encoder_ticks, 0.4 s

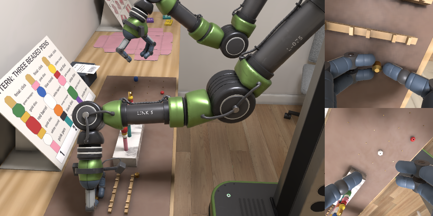R joints -9 17 111 20 -93 156, 572 -109 205, 0 0 -100, -76 -65 0, 45, tips 0 -31 129, 12 30 131, -12 30 131. L joints 6 29 59 -42 -87 -90, 630 360 12, 0 4 -100, -8 100 4, 10, tips 0 14 129, 12 -13 131, -12 -14 131. Torso joints 650. Base. Camera 423 858 666, 5 -82 -57, -100 -6 0
1950,2245,3313,2273,995,3820,45,0,-31,129,12,30,131,-12,30,131,2118,2378,2722,1568,1053,1028,10,0,14,129,12,-13,131,-12,-14,131,650,0,0,2048

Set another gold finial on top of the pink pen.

1950,2246,3313,2273,995,3820,45,0,-32,129,12,30,130,-12,30,131,2118,2379,2721,1568,1053,1028,2,0,12,129,12,-6,131,-12,-11,130,650,0,0,2048
